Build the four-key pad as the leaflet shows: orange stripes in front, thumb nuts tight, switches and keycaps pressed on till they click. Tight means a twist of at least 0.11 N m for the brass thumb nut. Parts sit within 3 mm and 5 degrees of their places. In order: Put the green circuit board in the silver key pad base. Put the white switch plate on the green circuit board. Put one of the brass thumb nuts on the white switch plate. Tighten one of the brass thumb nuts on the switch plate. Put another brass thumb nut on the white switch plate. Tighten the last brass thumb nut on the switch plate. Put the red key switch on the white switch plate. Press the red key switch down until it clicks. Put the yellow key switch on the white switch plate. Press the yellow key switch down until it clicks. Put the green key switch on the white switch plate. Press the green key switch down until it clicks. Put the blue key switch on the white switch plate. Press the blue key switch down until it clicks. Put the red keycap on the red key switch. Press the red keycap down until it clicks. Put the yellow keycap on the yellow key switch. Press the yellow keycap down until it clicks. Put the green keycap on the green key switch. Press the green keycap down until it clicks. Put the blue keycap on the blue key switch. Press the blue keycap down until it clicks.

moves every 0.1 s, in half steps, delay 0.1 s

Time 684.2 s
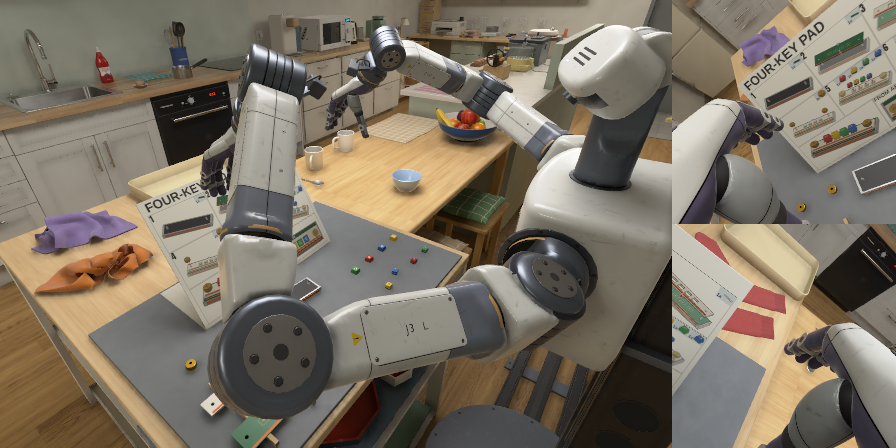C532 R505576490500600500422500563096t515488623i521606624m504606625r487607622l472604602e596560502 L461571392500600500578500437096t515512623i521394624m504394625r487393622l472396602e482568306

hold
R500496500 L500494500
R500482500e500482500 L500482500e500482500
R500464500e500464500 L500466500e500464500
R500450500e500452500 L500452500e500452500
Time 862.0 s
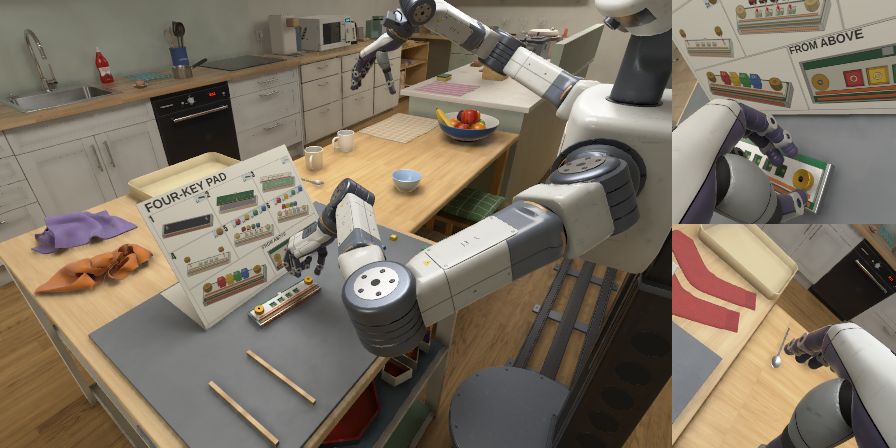C532 R524556516500600500417500556096t515488623i521606624m504606625r487607622l472604602e614540535 L479639426499600500600501499029t515475625i524431626m506431625r490460566l478461560e513589342

hold
L500512500t500499500i499502500m500502501
L500524500498500498500e500502504
L500530500m500501500e500504504
L500526500
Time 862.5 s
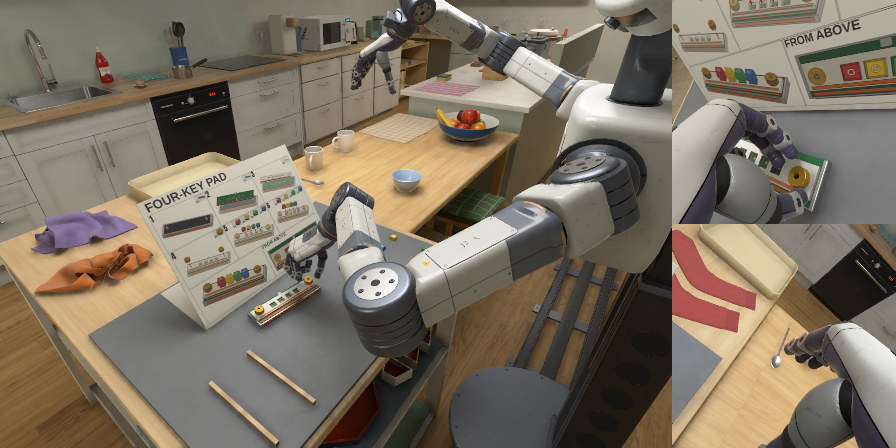C532 R524556516500600500417500556096t515488623i521606624m504606625r487607622l472604602e614540535 L479643426500600500600500499027t515474625i523432626m506433626r490460566l478461560e513589342

L502518500
hold
hold
Lt500495500i500507500m500505500
hold
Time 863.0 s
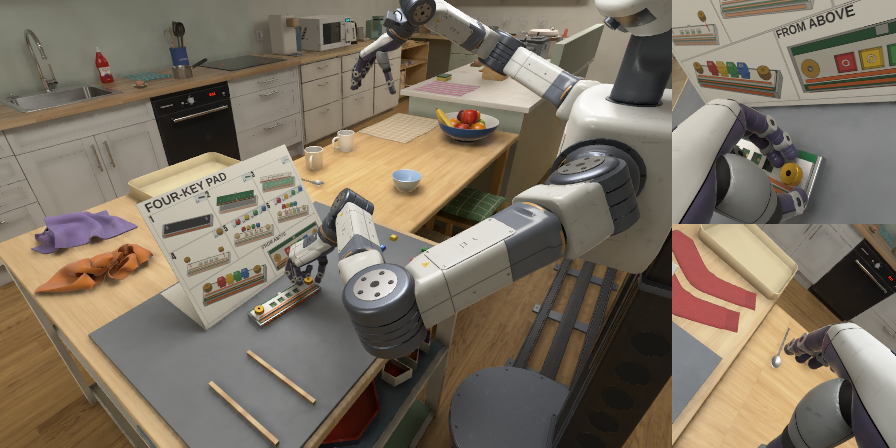C532 R524556516500600500417500556096t515488623i521606624m504606625r487607622l472604602e614540535 L479645426500600500600500498026t515474625i523433626m506432625r490460566l478461560e513590342

Lt500495500i500507499m500505500
Lt500495500i500503499m500505500
Lt500497499i500504499m500501500
Lt500489497i499508498m500504498r500500498l500500498
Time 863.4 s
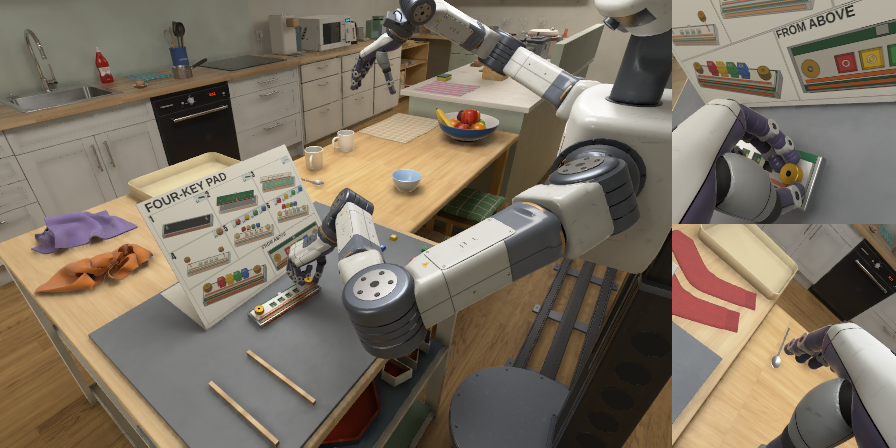C532 R524556516500600500417500556096t515488623i521606624m504606625r487607622l472604602e614540535 L479645426500600500600500499015t516469625i524439626m507438626r490460566l478461560e513590342

Lt501483493i498511496m499507496r500500497l501500497
Lt501483494i498511496
L500498500500506500500t501482494i498513496m499508497r500500497l501499497
L500498500500538500500r500500497
L500498498500574500500t502482494l501500498
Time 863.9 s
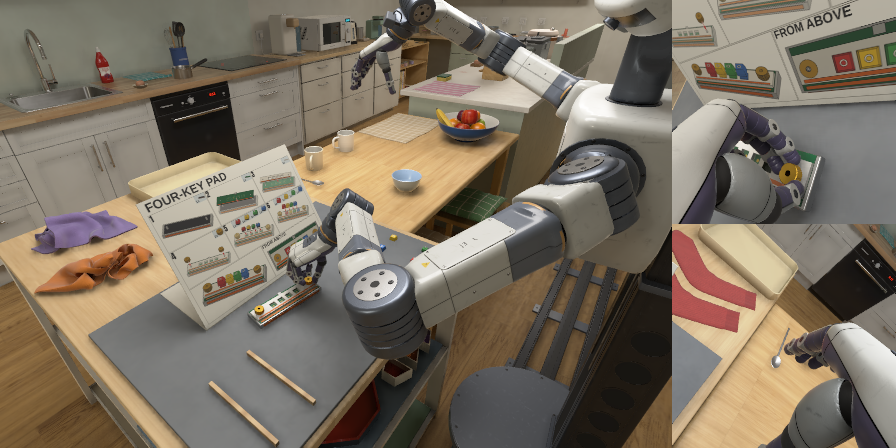C532 R524556516500600500417500556096t515488623i521606624m504606625r487607622l472604602e614540535 L479646426500600500600500495012t515467624i524440626m505440624r490460563l479460556e513590342

L498498496502594500500t502481493r500500497l500500498
L498500498502598500500t499480493m501507497l500500498
L500500498502592500500i497513495r500499497l500500498e513464461
L502500500500586500500t496481493m501504498l500499498
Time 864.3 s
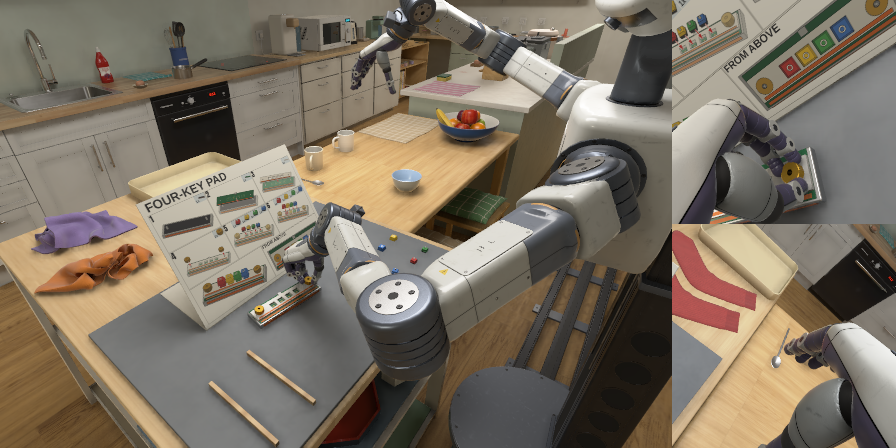C532 R524556516500600500417500556096t515488623i521606624m504606625r487607622l472604602e614540535 L479646425500600499577499436011t520466624i524439626m506442624r490460559l479460553e517585331

L500500500502564500500t494484494i497512495m500504498r500499498
L500498500502534500500t491488495i498511496m500503498r500499498
Lt489489496i498511497m501501499l500499499
Lt488489496i498513496m501501499r500499499
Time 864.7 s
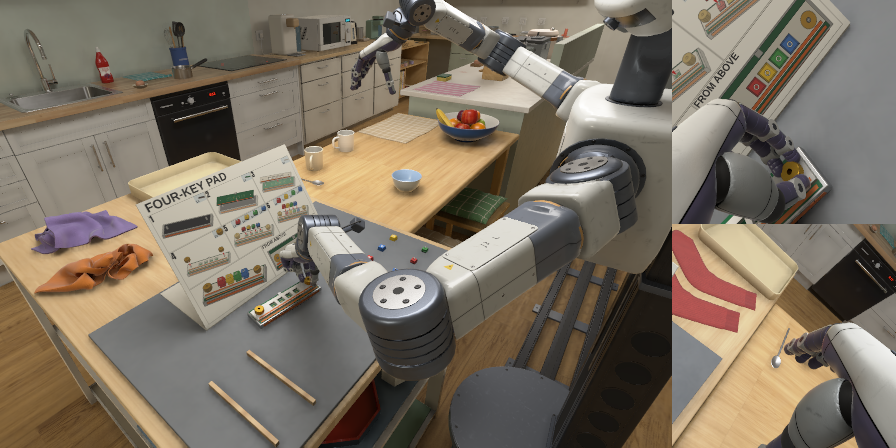C532 R524556516500600500417500556096t515488623i521606624m504606625r487607622l472604602e614540535 L479646425500600500549500413010t523465624i524438626m505442624r490459557l478459552e517581328

Lt489485495i497515495m501503499r500498499
Lt497488496i498510497m500502499r500499500
L502500502500498500500t503497499i499504499m500501499
L504500502500496500500t508503501i500499500m500498500r500501500
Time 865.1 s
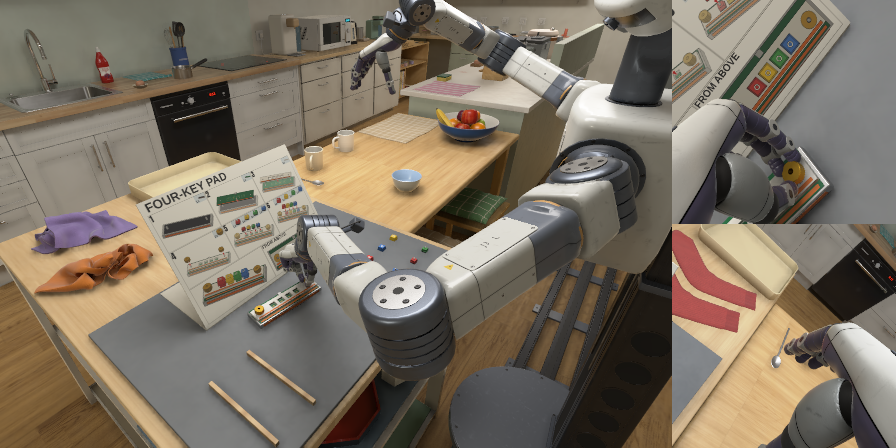C532 R524556516500600500417500556096t515488623i521606624m504606625r487607622l472604602e614540535 L478645425500600500549500413009t510465623i525438626m506443624r490458556l478458551e517581328

L504500502500490500500t507504501i500496500m500496501r500501500e498494502
L504500502500482498500t505505500i500495499m500494500e498498504
L504500502498456498500t502506500i499493499m500492501r500501504l500500503e499518508
L504500502498428500500t499505500i499496499m500493500l501502505
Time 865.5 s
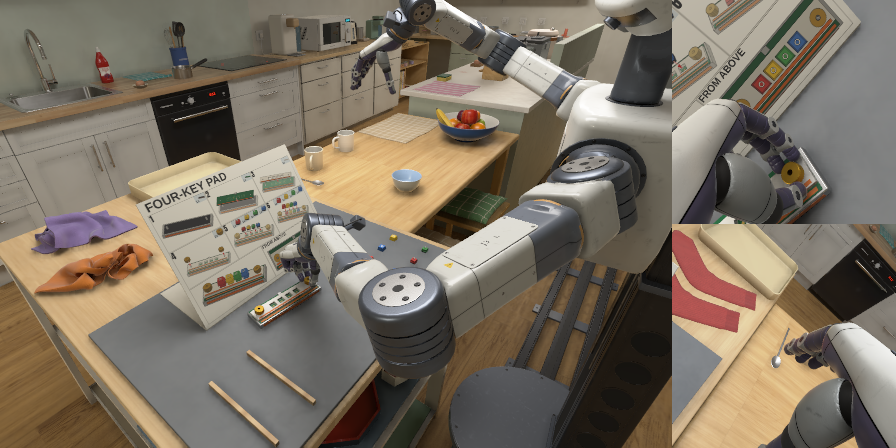C532 R524556516500600500417500556096t515488623i521606624m504606625r487607622l472604602e614540535 L479645425501600500558500419019t517470624i525434626m506438624r490459556l478458551e517580328

L500500500500410502500t498502501i499499500m500496501r500501507l500501503
L498498502500408502500i500502500l501502504
L498500502500408502500t499499500r500500504l500501504
L500498502500412502500r500500502
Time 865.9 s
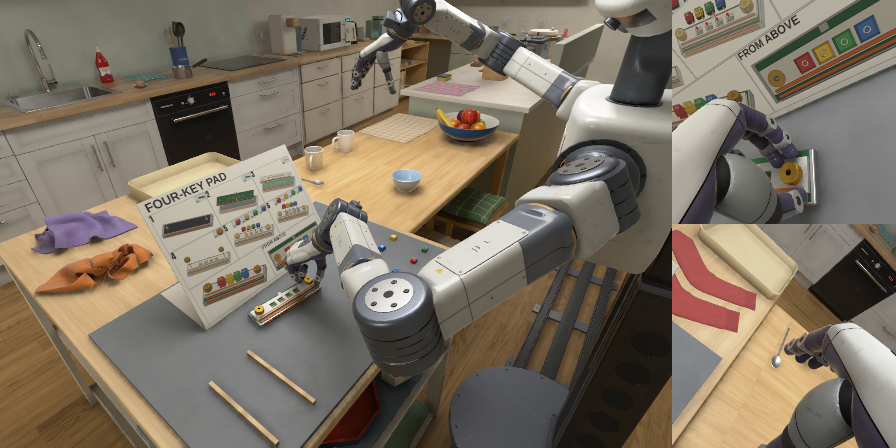C532 R524556516500600500417500556096t515488623i521606624m504606625r487607622l472604602e614540535 L479645426501600500594499466026t515473625i524432626m506433625r490460564l478460556e516586333

L500500500500442502500r500500502l500500502
L500500500498476500500
hold
Lt500496500i500505500m500505500
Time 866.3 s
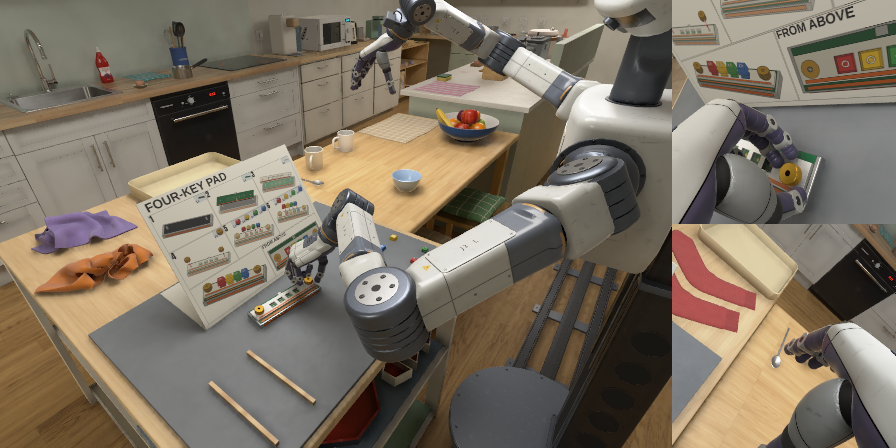C532 R524556516500600500417500556096t515488623i521606624m504606625r487607622l472604602e614540535 L479645426500600500600500499025t515473624i524433625m506433625r490460566l478461559e513591342

hold
Lt500496500i500505500m501505500
Lt499496500i500504500m501505500
Lt499500500i500501500m500501500
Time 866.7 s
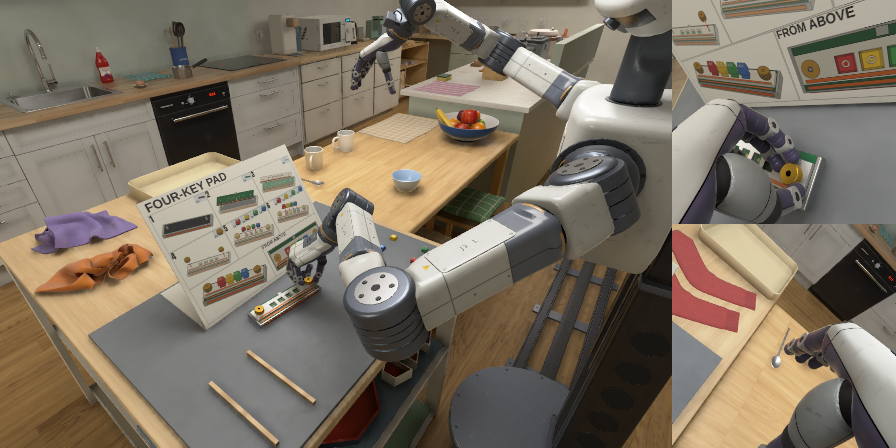C532 R524556516500600500417500556096t515488623i521606624m504606625r487607622l472604602e614540535 L479645426500600500600500499016t516469624i524438626m506438625r490460566l478461559e513591342

Lt501490497i499505498m499505498r500500499l501500499
Lt502480493i498510496m499509495r500500497l501500497
L500500500t503474489i498514495m499512494
L500500500500506500500t502478491i498511496m500510495r500500497
L498500500500538500500t501483494i498510497m500508497r500500497l500500498
